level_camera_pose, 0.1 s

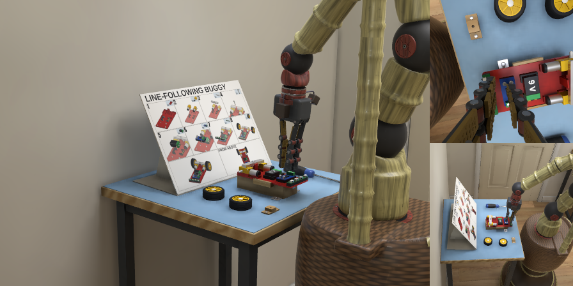R 196 431 1549, -5 100 3, -65 -6 75, 17. Camera 534, 0 24 97, 100 -1 0
R549608637495600503435494575017

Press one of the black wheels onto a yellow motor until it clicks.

R536606637486599507457488590057
